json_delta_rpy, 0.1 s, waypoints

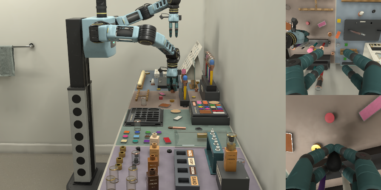R 483 -52 890, 1 0 -100, 25 97 0, 0, tips 19 -4 131, 19 8 131, -19 8 130, -19 -5 130. L 490 143 1201, 0 0 -100, 0 100 0, 36, tips 19 26 131, 19 -26 131, -19 -27 131, -19 26 131. Base. Camera 450 -2092 1424, -7 96 -27, 100 7 -2

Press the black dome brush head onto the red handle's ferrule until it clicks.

{"right": {"position": {"x": -27.7, "y": 9.6, "z": 65.4}, "rotation": {"roll": -0.1, "pitch": 0.1, "yaw": -19.0}, "thumb": {"thumb_x": -0.6, "thumb_y": 7.6, "thumb_z": -3.6}, "index": {"index_x": 0.0, "index_y": -11.3, "index_z": -5.0}, "middle": {"middle_x": 0.0, "middle_y": -10.0, "middle_z": -4.6}, "ring": {"ring_x": 0.0, "ring_y": 8.9, "ring_z": -4.3}}, "left": {"position": {"x": 0.5, "y": -0.5, "z": -0.5}, "rotation": {"roll": -0.2, "pitch": -0.1, "yaw": 0.5}, "index": {"index_x": 0.0, "index_y": -0.4, "index_z": -0.4}, "middle": {"middle_x": 0.0, "middle_y": 0.0, "middle_z": 0.1}, "ring": {"ring_x": 0.0, "ring_y": 0.1, "ring_z": -0.1}}, "base": {"forward": -0.1, "left": 0.4, "turn_left": 0.1}}
